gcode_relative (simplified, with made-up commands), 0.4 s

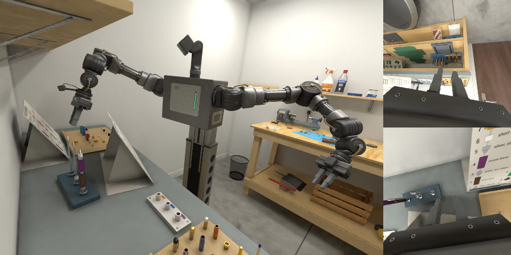R 608 -264 1094, 39 0 -92, -16 -99 -7, 27. L 94 702 975, 59 -32 -74, 54 84 7, 22. Base. Camera 917 616 1341, -79 -55 -28, -59 80 9

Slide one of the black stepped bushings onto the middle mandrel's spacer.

T1 G91 G1 X-26.5 Y-91.9 Z-7.7 A2.7 B-3.4 C-1.6 S27.4
